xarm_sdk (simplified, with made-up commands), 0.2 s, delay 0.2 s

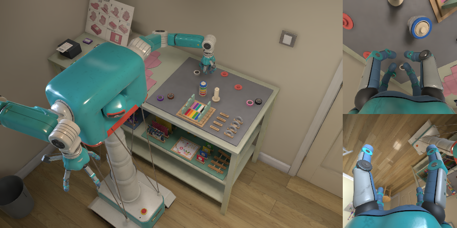R 316 -385 509, 0 0 -100, 0 100 0, 126, tips 0 -73 123, 72 0 123, 0 72 123, -72 0 123. L 199 656 149, 0 3 -100, 12 -99 -3, 27, tips 0 21 122, 19 0 121, 0 -20 121, -19 0 121. Base. Camera 913 -646 1443, -40 52 -75, 81 58 -3
right.set_servo_cartesian([316.4, -385.0, 509.2, 180.0, -0.1, 180.0])
right.set_gripper_position(850)
right.move_thumb(0.0, -72.6, 123.2)
right.move_index(72.4, 0.0, 123.3)
right.move_middle(0.0, 72.4, 123.3)
right.move_ring(-72.4, 0.0, 123.3)
left.set_servo_cartesian([199.1, 655.8, 149.3, -178.5, -0.2, 6.9])
left.set_gripper_position(183)
left.move_thumb(0.0, 20.9, 121.8)
left.move_index(19.3, 0.0, 121.3)
left.move_middle(0.0, -19.6, 121.2)
left.move_ring(-19.3, 0.0, 121.3)
base.move(0.0, 0.0, 0.0)

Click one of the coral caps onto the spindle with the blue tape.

right.set_servo_cartesian([316.6, -385.0, 509.1, 180.0, 0.0, 180.0])
right.move_index(72.3, 0.0, 123.3)
right.move_ring(-72.3, 0.0, 123.3)
left.set_servo_cartesian([174.1, 756.1, 153.2, -176.2, -1.9, 17.4])
left.set_gripper_position(146)
left.move_thumb(0.0, 16.1, 121.2)
left.move_index(13.9, 0.0, 120.8)
left.move_middle(0.0, -14.8, 120.7)
left.move_ring(-13.9, 0.0, 120.8)
